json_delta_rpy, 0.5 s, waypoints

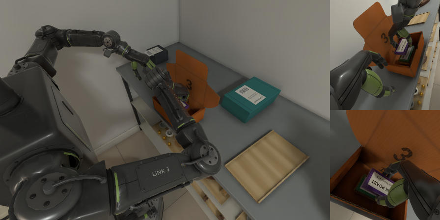R 486 16 910, -1 0 -100, 100 1 -1, 53, tips 15 13 125, 24 81 126, 6 81 125, -10 42 56, -22 42 51. L 439 198 975, 6 -25 -97, -70 68 -21, 57, tips 15 -11 125, 24 -83 126, 6 -83 125, -10 -40 66, -22 -40 59. Base. Camera 183 -376 1428, 34 56 -75, 81 -58 -7

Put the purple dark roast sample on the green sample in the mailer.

{"right": {"position": {"x": -0.1, "y": 3.8, "z": -39.3}, "rotation": {"roll": 0.0, "pitch": -0.3, "yaw": 0.5}, "grip": 0.40, "thumb": {"thumb_x": 0.3, "thumb_y": 12.0, "thumb_z": -1.0}, "index": {"index_x": -0.3, "index_y": -5.1, "index_z": -0.3}, "middle": {"middle_x": -0.8, "middle_y": -7.2, "middle_z": -1.1}, "ring": {"ring_x": -0.5, "ring_y": -0.5, "ring_z": 0.7}, "little": {"little_x": 0.7, "little_y": -0.8, "little_z": 0.6}}, "left": {"position": {"x": 0.1, "y": -0.8, "z": 0.1}, "grip": 0.60, "thumb": {"thumb_x": 0.1, "thumb_y": 0.0, "thumb_z": 0.0}, "index": {"index_x": 0.2, "index_y": -0.5, "index_z": -0.1}, "middle": {"middle_x": 0.0, "middle_y": -0.2, "middle_z": 0.0}, "ring": {"ring_x": -0.5, "ring_y": 0.0, "ring_z": 0.0}, "little": {"little_x": 0.5, "little_y": -0.2, "little_z": 0.2}}}
